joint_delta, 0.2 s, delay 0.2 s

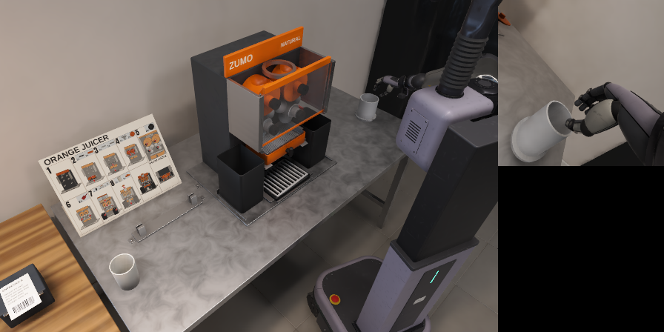R joints 88 57 50 69 60 -17 -141, 623 -317 887, 42 15 -90, 84 30 44, 26, tips 12 20 104, 17 58 105, 4 59 105, -11 59 102. Torso joints 832. Base. Camera -525 791 1775, 69 -27 -68, -37 -93 0

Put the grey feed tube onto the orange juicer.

R480493506476505483497501t500500500r500500500 B500500500
